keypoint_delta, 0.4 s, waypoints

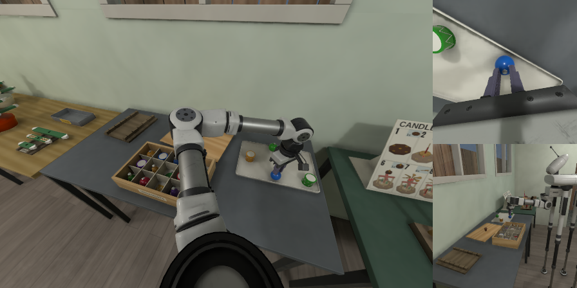R 269 521 370, -1 100 0, -89 -1 -45, 19. Base. Camera 582, 0 70 72, 100 0 0

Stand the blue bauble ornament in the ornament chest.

R500500501496500496504500500 B500500500
